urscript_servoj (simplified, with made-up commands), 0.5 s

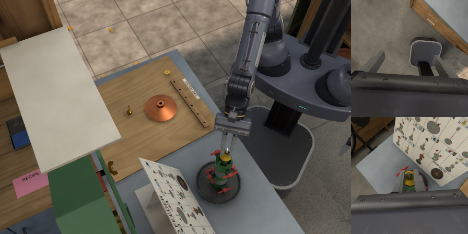R joints -34 32 -26 99 5 13 -15, 600 -91 272, 63 22 -74, 32 -95 -1, 18. L joints -8 12 -9 98 -19 70 5, 423 282 301, 0 0 -100, 0 -100 0, 110. Torso joints 584. Base. Camera 1114 30 1306, -45 -27 -85, -53 85 0
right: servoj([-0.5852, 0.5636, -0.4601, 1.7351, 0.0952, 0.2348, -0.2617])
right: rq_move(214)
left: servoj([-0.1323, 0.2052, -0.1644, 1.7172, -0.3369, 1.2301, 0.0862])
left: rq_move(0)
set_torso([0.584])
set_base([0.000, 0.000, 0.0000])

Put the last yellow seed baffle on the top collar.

right: servoj([-0.4944, 0.6291, -0.3813, 1.7772, 0.1095, 0.1117, -0.2941])
right: rq_move(182)
set_base([0.000, 0.000, 0.0002])
